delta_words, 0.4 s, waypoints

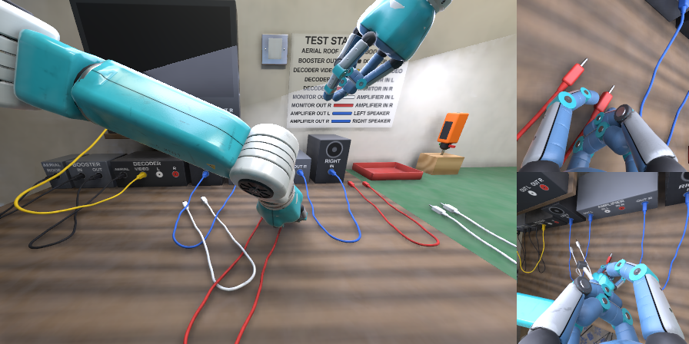R 129 -24 317, -45 75 48, 52 66 -55, 0, tips 0 17 96, 15 0 123, 0 -16 69, -15 0 123. L 58 224 324, 23 76 60, 27 -64 71, 0, tips 0 -17 96, 16 0 123, 0 16 69, -15 0 123. Base. Head 0 20. Camera 1060, 0 35 94, 100 0 0

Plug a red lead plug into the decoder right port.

R right 0t500507489i500500500m500499509r500500500 L down 3 tipaway 0t500494489i491500500m500501510r508500500 B500500500
